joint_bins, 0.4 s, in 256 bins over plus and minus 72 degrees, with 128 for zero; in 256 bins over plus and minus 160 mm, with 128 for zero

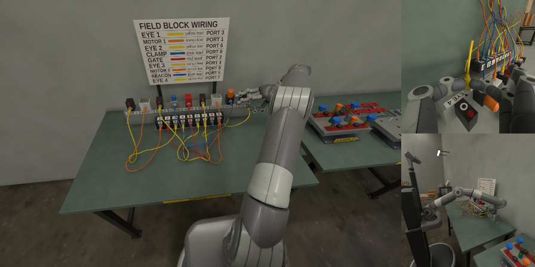R joints 28 52 -15 55 7 122 -169, 679 -217 138, 11 68 -72, 6 72 69, 5, tips 0 -17 157, 30 95 176, 0 12 159, -30 94 177. Torso joints 663. Base. Head -8 47. Camera 19 146 682, 67 -9 -73, -14 -99 0

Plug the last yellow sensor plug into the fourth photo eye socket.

136 150 147 90 109 148 129 0 128 128 128 128 128 128 128 128 128 128 128 128 129 128 128 128 128 128
